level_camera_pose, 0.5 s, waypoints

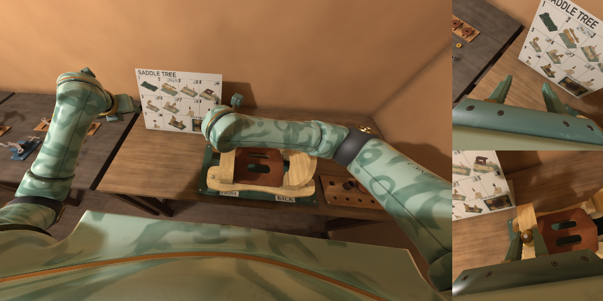R 10 396 317, 6 82 57, 100 0 -10, 21. L -353 377 410, -16 79 60, 96 0 27, 62. Base. Camera 652, 0 84 55, 100 0 0
R502599329506582557600500490021 L412594353484579560596500527062 B500500500

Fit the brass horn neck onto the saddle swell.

R502602329505582557600500492011 L412594352484579559596500527062 B500500499
